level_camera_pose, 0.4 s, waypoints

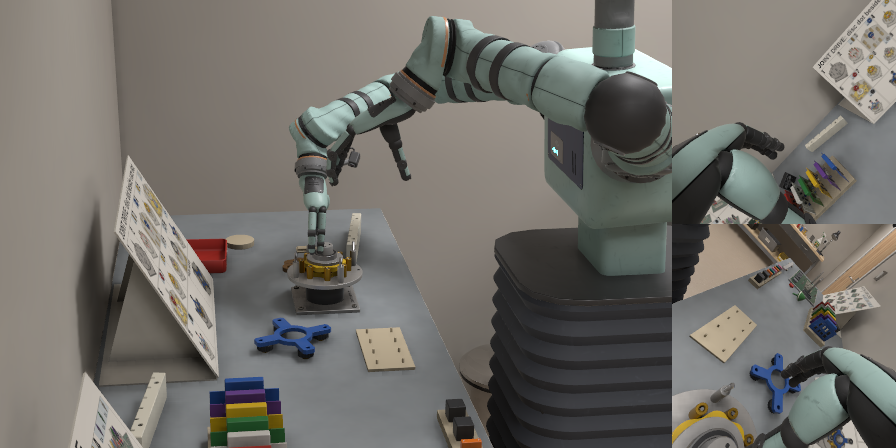R -30 715 1904, 0 100 0, -3 0 -100, 74, tips 13 -4 105, 18 83 106, 4 83 106. L 48 455 1463, 0 100 0, 99 0 11, 81, tips 13 10 103, 18 -89 104, 3 -90 105. Base. Camera 859, 0 34 94, 100 0 0
R493679726500600500497500400074t500500500i500500500m500500500 L512614616500600500599500511081t500500500i500500500m500500500 B500500500

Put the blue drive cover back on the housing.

R487685705500600500479500402076t500499500m500501500
